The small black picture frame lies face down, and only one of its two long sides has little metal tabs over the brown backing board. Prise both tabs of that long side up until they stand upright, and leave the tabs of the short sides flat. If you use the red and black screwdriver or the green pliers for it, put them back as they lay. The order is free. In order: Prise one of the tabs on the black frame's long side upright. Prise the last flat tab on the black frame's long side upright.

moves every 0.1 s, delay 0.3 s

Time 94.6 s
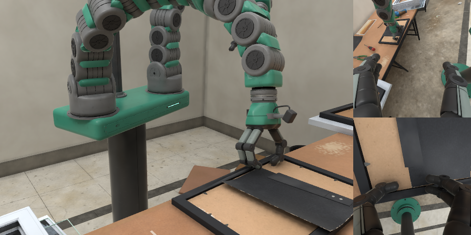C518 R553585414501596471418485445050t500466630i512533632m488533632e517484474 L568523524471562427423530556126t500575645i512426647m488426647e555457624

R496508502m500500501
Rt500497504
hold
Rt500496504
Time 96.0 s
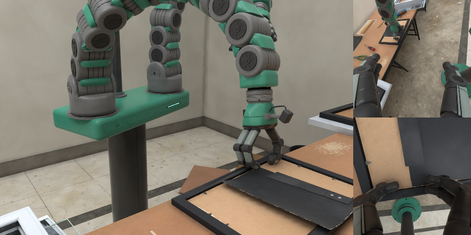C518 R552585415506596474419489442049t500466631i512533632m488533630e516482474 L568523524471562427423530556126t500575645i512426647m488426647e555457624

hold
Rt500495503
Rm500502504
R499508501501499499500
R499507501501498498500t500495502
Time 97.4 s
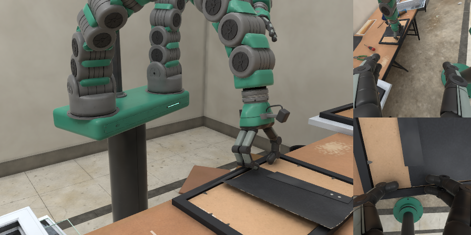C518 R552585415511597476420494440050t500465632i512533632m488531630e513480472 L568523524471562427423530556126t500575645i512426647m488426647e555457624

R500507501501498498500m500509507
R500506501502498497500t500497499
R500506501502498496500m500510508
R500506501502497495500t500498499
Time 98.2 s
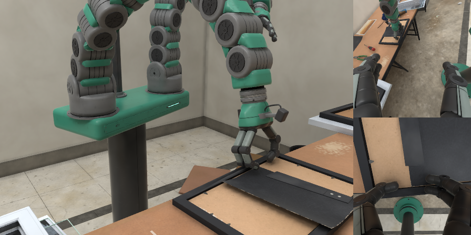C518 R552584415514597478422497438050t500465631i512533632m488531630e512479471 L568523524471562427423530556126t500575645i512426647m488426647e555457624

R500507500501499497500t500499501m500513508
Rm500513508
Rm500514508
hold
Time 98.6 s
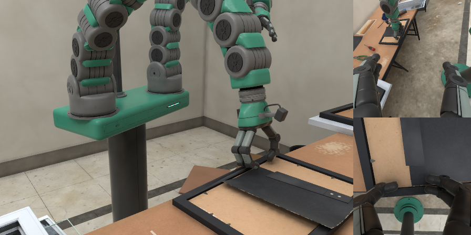C518 R552584415515597479422499437051t500464631i512533632m488531631e511478470 L568523524471562427423530556126t500575645i512426647m488426647e555457624

R500508500501498498500t500501500m500515508
R500508500501497497500
R499508501501496497500m500515508
R499508501501495498500
R499508501501494498500m500516507
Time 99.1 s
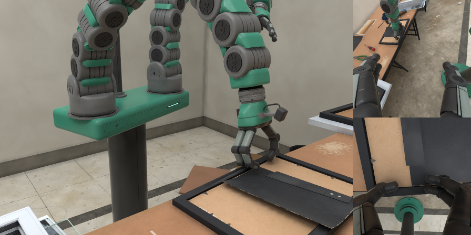C518 R552584415516597479423499436051t500465631i512533632m488532631e511478470 L568523524471562427423530556126t500575645i512426647m488426647e555457624

R499508500501495498500
R499509500501495498500
R499509500501495498500m500516507
hold
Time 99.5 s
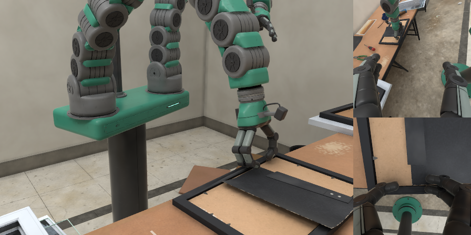C518 R552584416517597480426500432050t500466631i512533632m488532632e510477469 L568523524471562427423530556126t500575645i512426647m488426647e555457624

hold
R498509501500497499500
R498509501500496499500
R498509501501496499500m500514506
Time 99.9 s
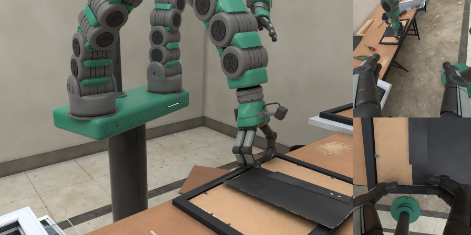C518 R552584416519596481429500429051t500466631i512533632m488534632e509477468 L568523524471562427423530556126t500575645i512426647m488426647e555457624

R498509501501496498500
R498509501501496498500m500513506
R498508501
R499503500m500512506
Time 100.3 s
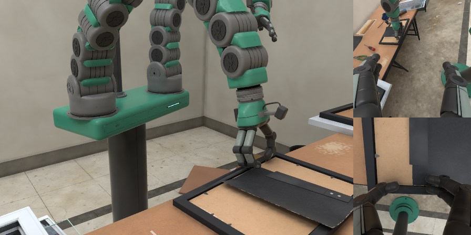C518 R552584416519596481431499428051t500466631i512533632m488535633e509476468 L568523524471562427423530556126t500575645i512426647m488426647e555457624

R499496500
R495490504m500511505
R491485510m500505501
R485482517m500492496
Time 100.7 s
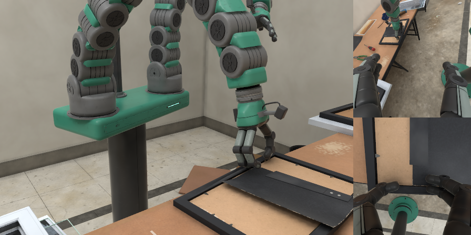C518 R552583416519596482432499426052t500466631i512533632m488537635e508475468 L568523524471562427423530556126t500575645i512426647m488426647e555457624

R482482520m500488495
R487487514m500490495
R494496506m500494497
hold
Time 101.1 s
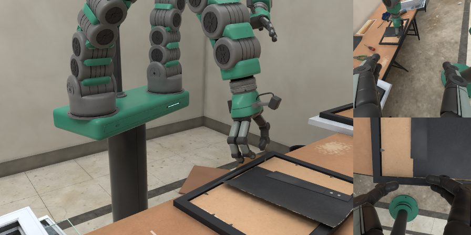C518 R548578420521596483433501426056t500466631i512533632m488544637e504471471 L568523524471562427423530556126t500575645i512426647m488426647e555457624

hold
R500499499
hold
R500499499
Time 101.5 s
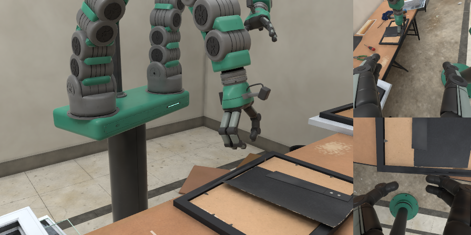C518 R545575424521596483433501425051t500465631i512533632m488534632e501467475 L568523524471562427423530556126t500575645i512426647m488426647e555457624

hold
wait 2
R491498487499502502500
R482495474498503503500
R473495462498505504500
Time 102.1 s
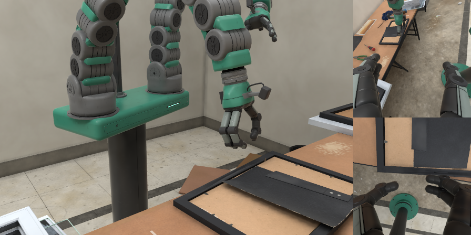C518 R545575424521596483433501425051t500465631i512533632m488533632e501467475 L568523524471562427423530556126t500575645i512426647m488426647e555457624

R469497457497506504500
R467499453497506505500
R468500452496506505500
R468502452496506505500
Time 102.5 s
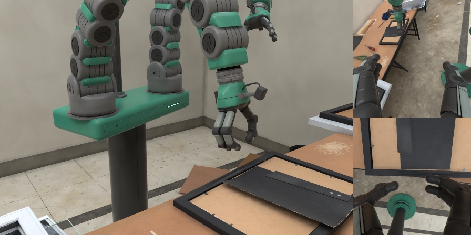C518 R538573415517597480430497428051t500465631i512533632m488533632e499467470 L568523524471562427423530556126t500575645i512426647m488426647e555457624

R468505454496506505500
R471509458497506505500
R475513464497505504500
R482518475
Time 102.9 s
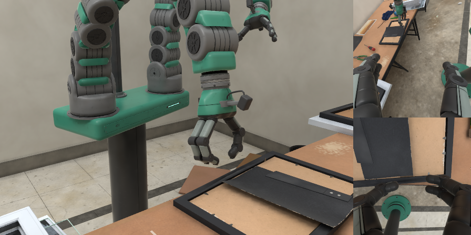C518 R523574393507596474424488436051t500465631i512533632m488533632e494471456 L568523524471562427423530556126t500575645i512426647m488426647e555457624

R489517485
R496516494
R499514498
R500512500
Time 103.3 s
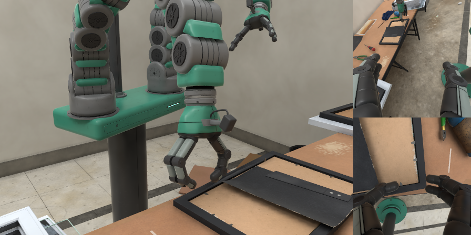C518 R513579380501596472422483440051t500465631i512533632m488533632e491478447 L568523524471562427423530556126t500575645i512426647m488426647e555457624

R500510500
hold
hold
hold
